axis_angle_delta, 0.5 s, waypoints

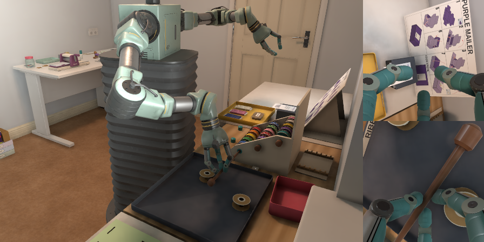R 414 -346 57, 32 -11 -94, -91 22 -34, 15, tips 0 -9 147, 15 11 147, -15 11 147. L 538 368 358, 68 18 -71, 68 18 71, 33, tips 0 25 146, 21 -12 147, -22 -12 147. Base. Camera 540 -1203 594, -28 88 -39, 95 31 1

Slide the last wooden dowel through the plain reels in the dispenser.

right position: 1.4 5.5 0.0; gripper: 0.1; thumb: 0.0 1.7 -0.9; index: -0.3 -1.2 -0.3; middle: 0.3 -1.2 -0.4
left thumb: 0.0 0.0 0.0; index: 0.0 0.0 0.0; middle: 0.1 0.0 0.0
base: 0.0 0.0 0.0
